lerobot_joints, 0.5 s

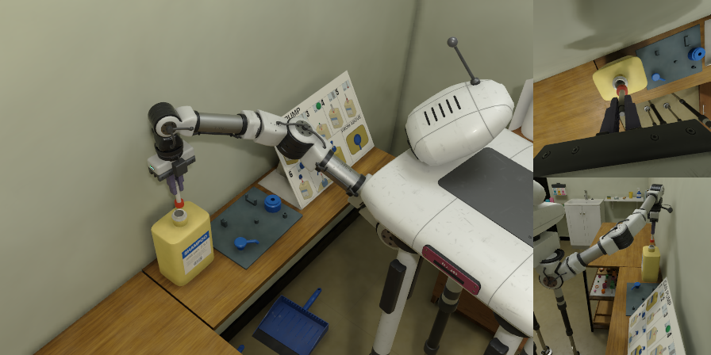R joints -15 118 -82 54 -71 112 -108, 656 421 319, -1 -1 -100, 5 -100 1, 10. Torso joints 526. Base. Camera -324 920 1377, 56 -46 -69, -64 -77 -1
{"j1.pos": -14.7, "j2.pos": 117.7, "j3.pos": -82.0, "j4.pos": 54.1, "j5.pos": -70.7, "j6.pos": 112.5, "j7.pos": -108.0, "grip.pos": 9, "t1.pos": 525.7, "forward.pos": 0.0, "left.pos": 0.0, "turn_left.pos": 0.0}

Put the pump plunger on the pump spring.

{"j1.pos": -15.1, "j2.pos": 116.7, "j3.pos": -82.6, "j4.pos": 54.4, "j5.pos": -71.5, "j6.pos": 111.2, "j7.pos": -107.9, "grip.pos": 0, "t1.pos": 525.6, "forward.pos": 0.0, "left.pos": 0.0, "turn_left.pos": 0.0}
